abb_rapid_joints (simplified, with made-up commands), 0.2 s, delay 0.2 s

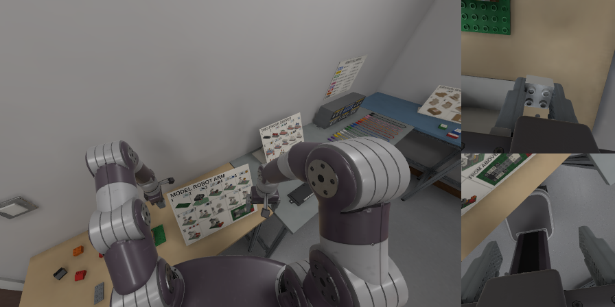R joints -13 1 22 125 0 32 13, 325 -128 268, 0 0 -100, 0 -100 0, 94. L joints 24 46 10 101 1 22 87, 432 356 121, 1 0 -100, 93 38 1, 30. Torso joints 838. Base. Camera 25 0 868, 72 -1 -69, -1 -100 0
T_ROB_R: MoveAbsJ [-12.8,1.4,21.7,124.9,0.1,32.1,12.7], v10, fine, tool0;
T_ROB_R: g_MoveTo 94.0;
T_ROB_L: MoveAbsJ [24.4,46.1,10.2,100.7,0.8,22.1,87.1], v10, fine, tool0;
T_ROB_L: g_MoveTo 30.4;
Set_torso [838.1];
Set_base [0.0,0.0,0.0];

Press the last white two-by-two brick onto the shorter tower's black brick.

T_ROB_R: MoveAbsJ [-12.8,1.4,21.7,124.9,0.0,32.1,12.8], v10, fine, tool0;
T_ROB_L: MoveAbsJ [35.7,35.6,15.2,114.5,0.0,14.1,82.3], v300, fine, tool0;
T_ROB_L: g_MoveTo 20.5;
Set_base [-0.1,-0.1,0.0];
